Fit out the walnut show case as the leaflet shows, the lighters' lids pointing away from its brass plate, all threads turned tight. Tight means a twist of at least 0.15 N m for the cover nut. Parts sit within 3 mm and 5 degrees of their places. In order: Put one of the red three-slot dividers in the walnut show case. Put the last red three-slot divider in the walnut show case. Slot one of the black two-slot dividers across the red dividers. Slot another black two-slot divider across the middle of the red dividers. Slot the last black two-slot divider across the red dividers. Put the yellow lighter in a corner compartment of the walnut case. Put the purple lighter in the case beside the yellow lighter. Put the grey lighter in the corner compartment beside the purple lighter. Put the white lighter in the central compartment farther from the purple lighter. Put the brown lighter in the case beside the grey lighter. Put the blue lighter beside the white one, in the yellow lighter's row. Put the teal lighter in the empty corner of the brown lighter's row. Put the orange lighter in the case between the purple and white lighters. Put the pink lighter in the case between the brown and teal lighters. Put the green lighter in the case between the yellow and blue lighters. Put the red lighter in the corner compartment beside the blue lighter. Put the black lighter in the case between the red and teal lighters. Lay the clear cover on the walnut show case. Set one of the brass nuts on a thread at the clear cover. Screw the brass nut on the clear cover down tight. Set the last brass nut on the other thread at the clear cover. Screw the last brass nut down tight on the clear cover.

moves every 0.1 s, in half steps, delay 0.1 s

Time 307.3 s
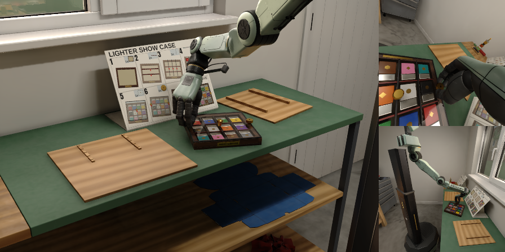C523 R502644593500600500452500413016t520540648i531575649m508575649r487549575e550555552

Rt503521493i499489497m499490497r500500497
R500502498500502500500t503521493r500501497
R500502496500514500500r500501497
R502500496500534500500
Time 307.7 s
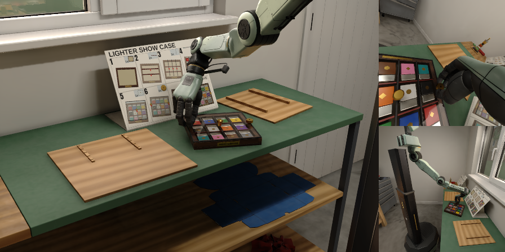C523 R502644593500600500449500414014t519540648i531574649m507573649r487549572e551556550

R502500496500546500500m500493497r500501497
R502500496500556500500
R502500496500564500500t504519494i498492498m500494497r500501498
R500500496500570502500r500502498
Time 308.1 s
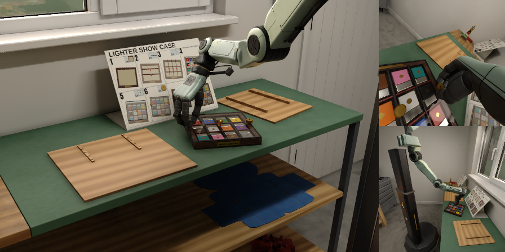C523 R503644593501600499418500443014t518540648i531574649m507573649r487550568e560569538

R500500496500576502500
R500500496500582500500t503517494
R500500496502582500500t503516495i498492497m501495498
R498500496502576500500
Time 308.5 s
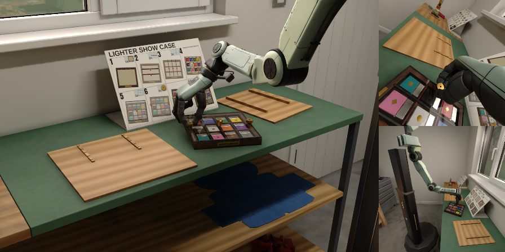C523 R503644592501600499400501499015t519540648i531575650m507574649r487552567e569580520

R498500496502570502500
R498500498502568502500
R498500498502564500500t504518494
R498500498500560500500
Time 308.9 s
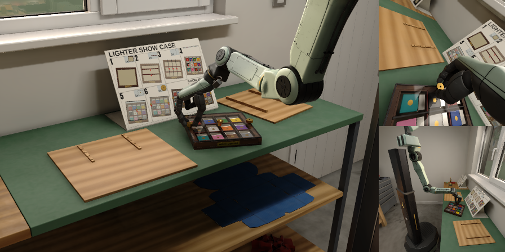C523 R503644592500600499410500543015t519540648i531575649m508574649r487552567e573584507

R498500498502556500500
R496500498502554500500t504519493i498491497m500493497
R496500500502554500500
R498500500502552500500t504520493i498490497
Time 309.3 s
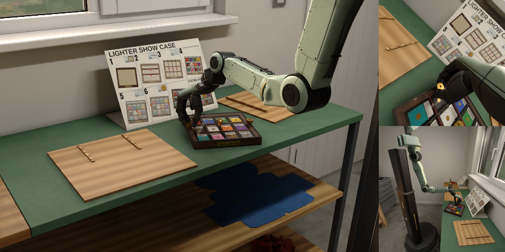C523 R503644592500600499435501576015t519540648i531575649m508574649r487552567e574585500

R496500500502552500500t504521493m500492497
R496500500500552500500i498489497
R496500502500554500500
R496500502500556500500
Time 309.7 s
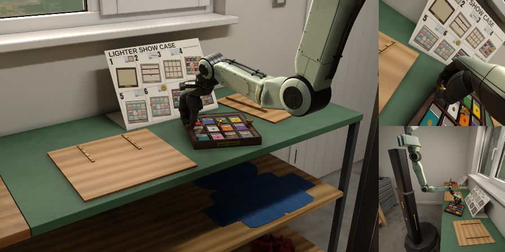C523 R503644591500600499470501595015t520540648i531575649m508574649r487552567e572585499

R496500502502560500500
R496500502502562498500t504520493i498490496m500494497
R496500502500566498500t504519494i498491497m500494498
R496500502500572498500
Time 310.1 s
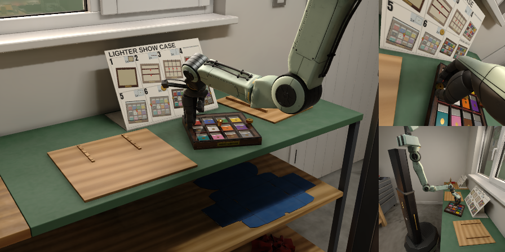C523 R502644591499600500521500598015t520540648i531575649m508573649r487552567e564583503

R498500504500578498500t504520493i498490497
R498500504500582500500t503521493m500493497
R498500504500582498500
R498500504498582498500
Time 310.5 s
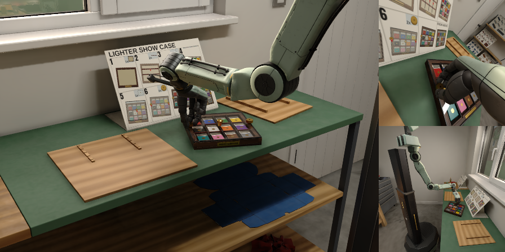C523 R502644591499600500568501574015t520540648i530575649m508573649r487552567e549577514

R498500504498580498500
R500500504500574498500
R502500504500564498500
R502500504498556500500
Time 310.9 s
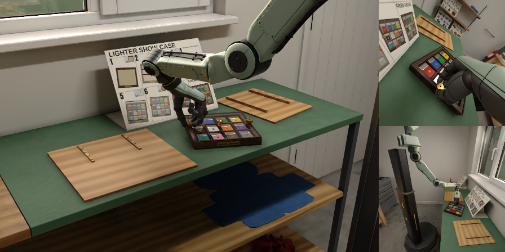C523 R502644592500600501597500526015t520540648i530575649m508574649r487552567e536565527

R502500504498552500500
R502502504498540500500
R502502504498520500500
hold
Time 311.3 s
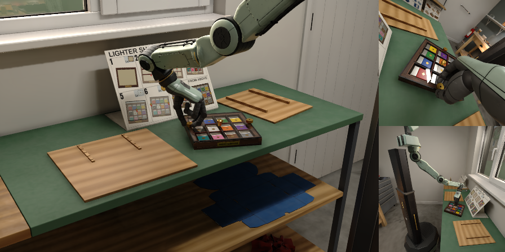C523 R502644592500600500600500492015t519540648i530575649m508574649r487552567e529554536

hold
R504502502500496500500t503516495i499492498m500495498
R504502502500490500500t501506498i500497499m500498499
R502500502500474500500t499500500i500501500m500501500
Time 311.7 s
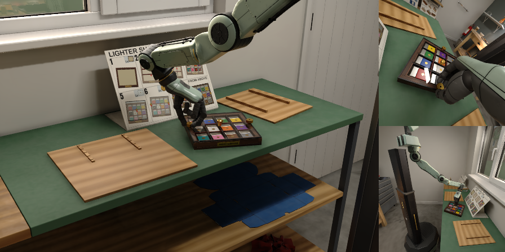C523 R502644592499600499600501494015t519540648i531575649m508574649r487552567e530556535

R502500502500458500500t499500500
R502500502502446500500t499500500i500501500m500501500
R502500500502436500500t500500499i500501500m500501500
R502500498502430500500t500499499i500502500m500502500
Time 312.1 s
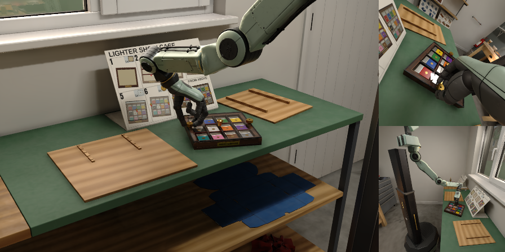C523 R502644592500600499596501528020t519537648i531576649m508576649r487552567e539568524

R502500498502424500500i500501500
R502500500502420502500
R502500500502418502500
R502500500502418500500
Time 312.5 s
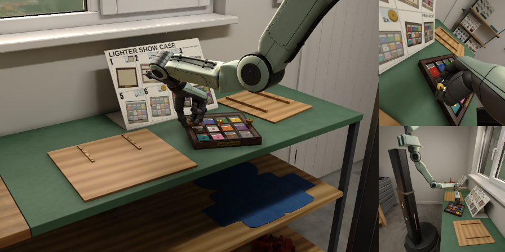C523 R502644592500600499559501581022t519536647i531577649m508577649r487552567e554579511

R502500500502422502500
R502500500502426502500
R500498500502430502500
R500498500502434502500
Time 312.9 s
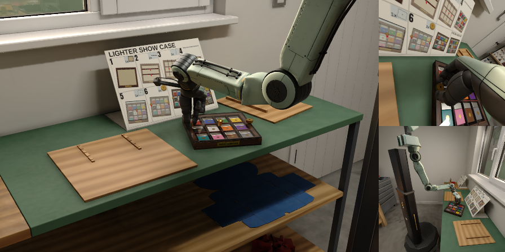C523 R502644592501600499513501599022t519536647i531577649m508577649r487552567e567584502

R502498502500438502500t500499501r500499501
R502498502500442502500i500501500m500501500r500498505
R500498502502444502500t500498501r500497508
R500500500502446502500i500502501m500501501r500497508
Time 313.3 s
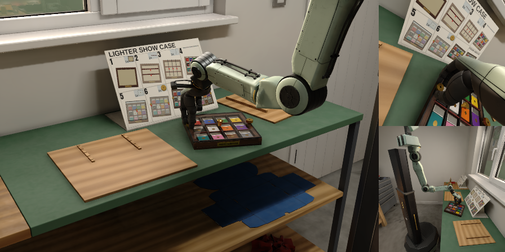C523 R502644592501600500462501593024t519535648i531578649m508578649r487550571e573585500

R502500500500448502500m500501501r500499507
R502498502500450502500t500499500r500500505
R500498502500450502500r500500503
R500500502498448502500
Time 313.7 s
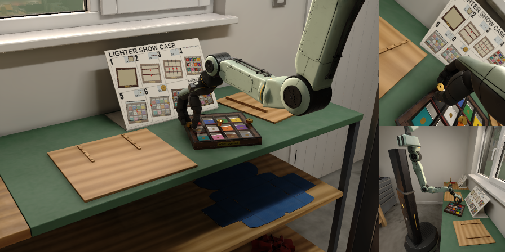C523 R503644592500600500430500571026t519534648i531579650m508579650r487549579e574585501

R502500502498446500500r500500501
R502500502500444500500
R500500500500440500500
R500498500498438500500
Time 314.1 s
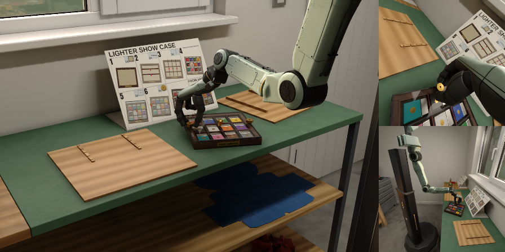C523 R503644592500600500409500541026t519534648i531579650m508579650r487549580e572583509

R500498502498432500500
R500500502498426500500
R500500502498422500500
R500500502498420500500
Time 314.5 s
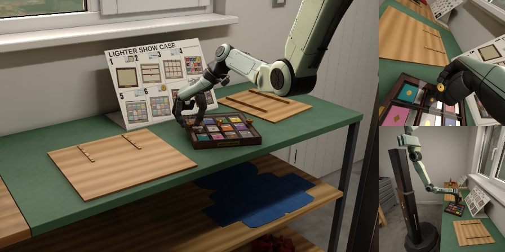C523 R503644592500600500401500488026t519534648i531579650m508579650r487549580e567577525

R500500502498422500500
R500500500500426498500
R500498500500434498500
R500498500498444498500
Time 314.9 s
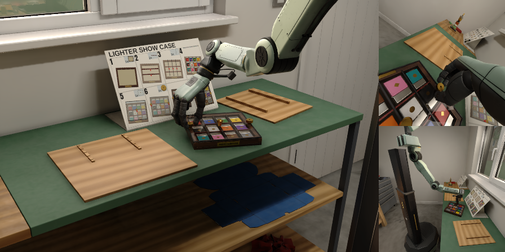C523 R503644592499600501423500436026t519534648i531579650m508579650r487549580e558566542

R500498500498448498500i500498500m500499500
R500498500500460498500t501501500
R500498500500478498500t501506499i500496499m500497499r500500499
R500500498500492498500t500501501i500499500m500499500r500499500
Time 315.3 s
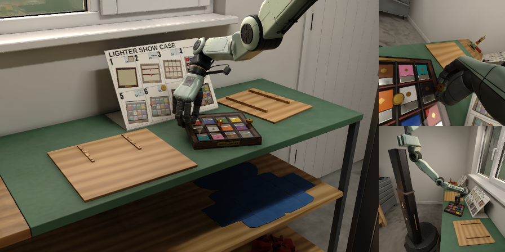C523 R503644592500600499450499413023t519535648i531577650m508578650r487549580e550555551

R500498500500498500500
Rt500498500i500501500r500500501
hold
Rt500502500i500499500
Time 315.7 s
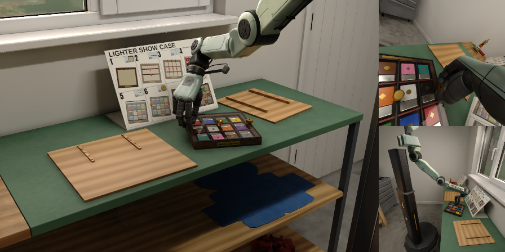C523 R503644592500600499451499413023t519535649i531577650m508577650r487548580e550555552

Rt500504500i500497500m500496500
R500500498502500498500t500506499i500497499m500497499r500500499
Rt500501500i500498500m500499500
Rt500505499i500497499m500497499
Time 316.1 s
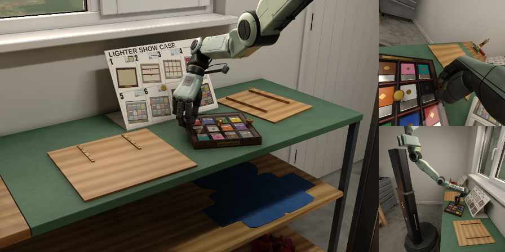C523 R503644592501600500451501413019t519537649i531575650m508576650r487548579e550555551

R500500500500514500500t501514496i499494498m500494497r500500497
R500500500500534500500t502522493i498490497m499490496r500500496
R500498500500546502500
R500498498500554502500t502518494r500500497
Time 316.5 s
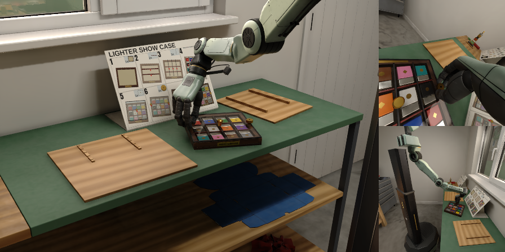C523 R503644592501600500433500425015t519540648i531574650m507574649r487549576e555563545

R500498498502562500500i499492497m500492497r500500497
R500498498502570500500t502515495m500493497r500500497
R500498498502576502500t502514496i499493498m500494498r500501497
R500498498500580502500t502513496i499494498r500501497
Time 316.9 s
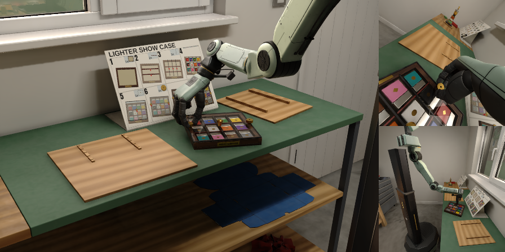C523 R503644592501600500405501469016t519539648i531573649m507574649r487549572e565575529

R500498500500580502500r500501497
R498500500502576500500m500494498r500501497
R498498498502570500500t502512497i499495499m500495498
R498498498502566500500r500501498
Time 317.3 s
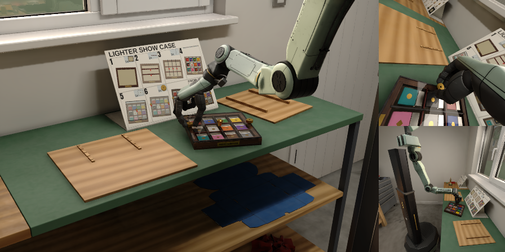C523 R503644592501600499403501526016t519539648i531574649m507574650r487550569e571583512

R498500500502562500500t502512497r500502499
R500500500504558500500t501511497m500496498
R498500500504556500500t501509498i499496499m500497499
R498500500502554500500t501507498i499497499
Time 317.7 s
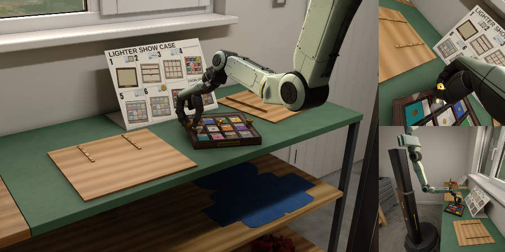C523 R503644592500600500428500570016t519538649i531574650m508574650r487552568e574585503

R498500500502552500500m501498499
R498500500502550500500t501506498i499498499
R498500500500550500500r500499501
R498500500500552500500t501508498
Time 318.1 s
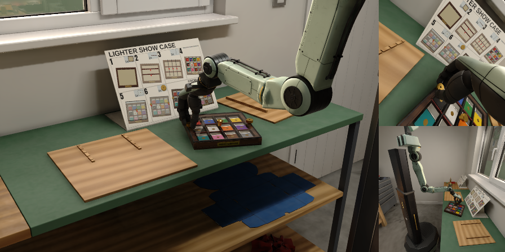C523 R502644592500600500456500590017t519538648i530574650m509575650r487552568e573586499

R498500500500554498500t502511497i500495499m499496499
R498500500500556498500t502516495i499493498m499494497
R500500500500558498500m499493497r500500499
R498500502500562498500m500493498
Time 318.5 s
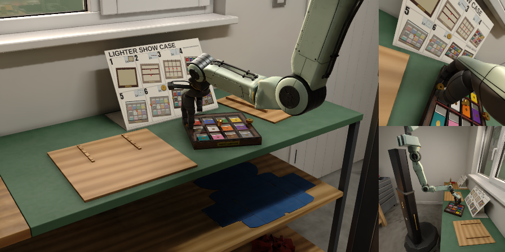C523 R502644592500600500497500600016t519539648i531573650m508574649r487551568e569585501

R498500502500566498500m500494498
R500498502500572500500t503515496
R498498502500576498500
R498498502500580498500
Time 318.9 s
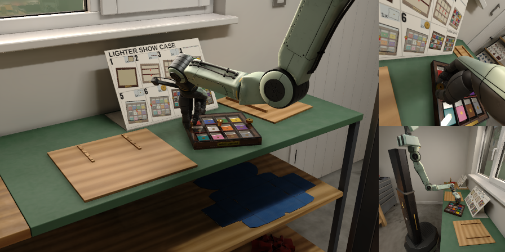C523 R502644592500600501555499583016t519539648i530573650m508574649r487551568e557581508

R498498502498582498500t502513496i499494498m500495498
R500498502498582498500i499495499
R500498502498578498500t502512497m500496499
R500498502498574498500t502511497
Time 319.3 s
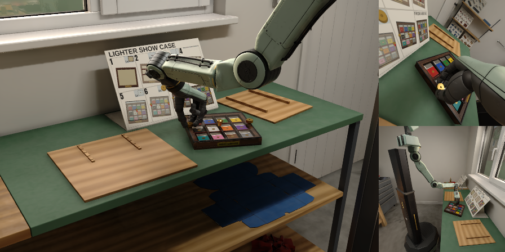C523 R502644592500600502593499537016t519539648i530573650m508574650r487551568e542571520

R500498502498564500500
R500500502498554500500t502510498i500496499
R500500502496548500500t502508498m500496499
R500500502496540500500t503507498i500497499m500497499
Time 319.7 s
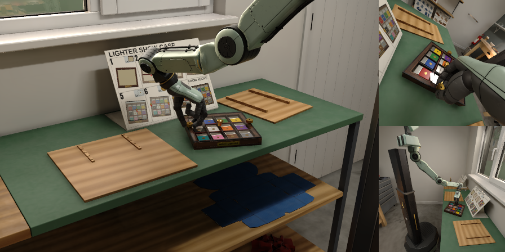C523 R502644592500600502600500502016t519539648i531573650m508575650r487551568e531558533

Rt502506499i499498499m500498499
R502500500498506500500t502505499r500500501
Rm500497499r500500502
Rt503507498i500497499m500496499
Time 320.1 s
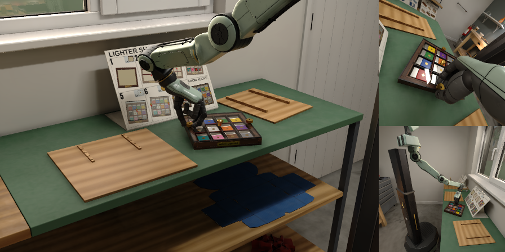C523 R502644592500600501600500492017t519538649i530574650m508575650r487551568e529554536

R500500500498498500500t502505499i500498499m500498499r499500500
R500500500498496500500t500501500i500499500m500500499r500500499
R500500500500486500500t499499500i500501500m500501500
R500500500500468500500m500501500
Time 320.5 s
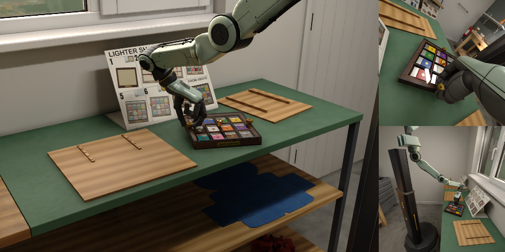C523 R502644592500600500600500501019t519537649i531575650m508576650r487551568e530556534

R500500498500456500500t500499500i500501500m500501500
R502500498500446500500t500499500i500502500m500502500
R502500498500436500500t500496500i500504500m500504500
R502500498500430500500t500496500
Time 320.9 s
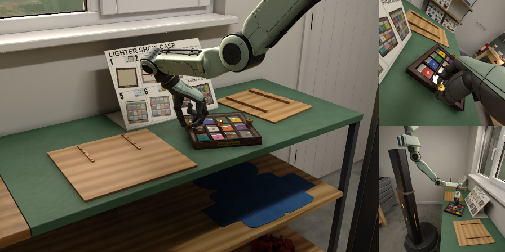C523 R502644592500600500593500537023t519535649i531577650m508578650r487551568e539569523

R502502498502424500500m500502500r500500501
R500502498502420500500r500498505
R500502498502418500500t501500500m500499500r500497508
R502500500500420500500r500498508
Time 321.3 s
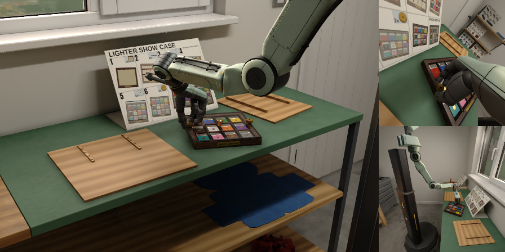C523 R502644592501600500550500587028t519533649i531579650m508580650r487549574e554579510

R502500500500422502500r500499506
R500500500500426502500
R500502498502432502500r500500502
R500502500502436502500
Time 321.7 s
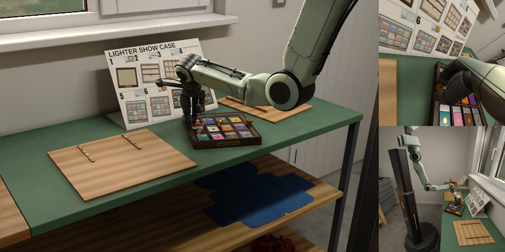C523 R502644592501600500503500600027t519533649i531579650m508579650r487548579e567584502

R502502500500440502500
R502500500500442502500
R500500502500446502500
R500500502498448502500
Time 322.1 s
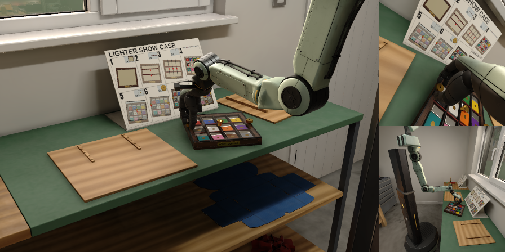C523 R502644592501600501460500592027t519533649i531579650m508579650r487548579e573586499

R500502500498450502500
R500500500500450502500
R500500500500450500500
R500500502498448500500
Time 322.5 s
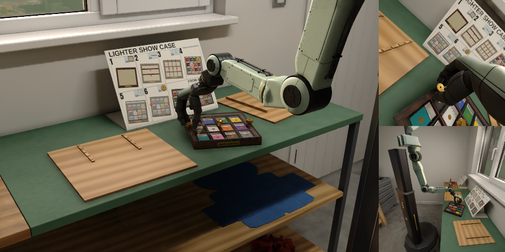C523 R502644592501600501428500570027t519533649i531579650m508579650r487548579e574585502

R502500502498444500500
R502500502498442500500
R500502500498440500500
R500500502498438500500
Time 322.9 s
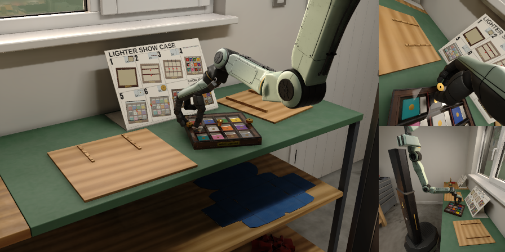C523 R503644592501600501405500532027t519533649i531579650m508579650r487548579e572583510

R500500502498432500500
R500500502498426500500
R500500502498422500500
R500498502498420498500
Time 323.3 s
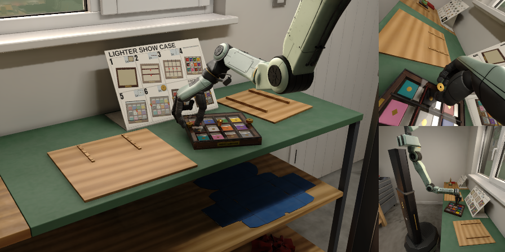C523 R503644592500600501403500478027t519533649i531579650m508579650r487548579e566577526

R500498500498422498500
R500500500498426498500
R500500500498436498500
R500498500498444498500
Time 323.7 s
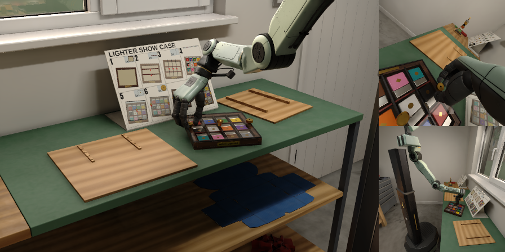C523 R503645593500600501429500430027t519533649i531579650m508579650r487548579e557565543

R500500500500450498500t500502500m500499500
R498498498500464498500t500503500
R500498498500482498500t501509498i499496499m500496499r500500499
Rt500501500i500498500m500499500r500500501
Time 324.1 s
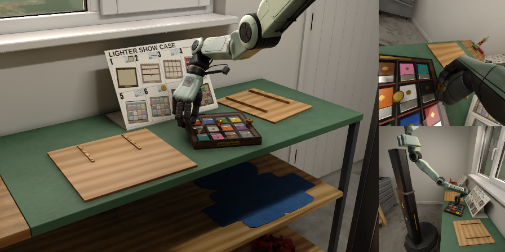C523 R503645593500600501450501413023t520536649i531578650m508578650r487548579e550556551

R500498500500498500500
Rr500500501
hold
Rt500501500m500499500
Rt500503500i500496500m500496500
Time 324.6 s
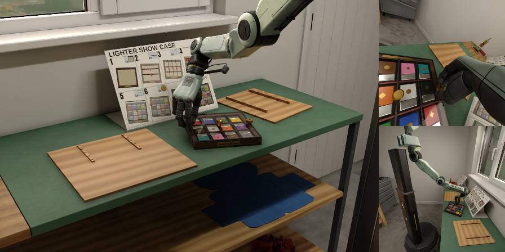C523 R502644593500600501451501413021t520536649i531576650m508576650r487548580e550555551

Rt500506498i500498499m500498499r500500499
R500500498498502500500t500501500i499500500m500499500r500500499
Rt500503499i499499499m500498499
R500500500500516500500t501512497i499494499m500494498r500500498
R502500500500536500500t502522493i499489497m500490496r500500496
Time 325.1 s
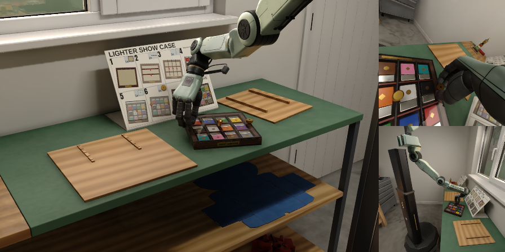C523 R502644593500600500449500414019t519537648i530576649m508575649r487548579e551557550

R502498498500548500500t503525492i499488497m500489496
R502498498500556500500r500500496
R502498498500562500500t504522492r500500497
R502498498502570500500t504518494i498492497m499492496r500500497
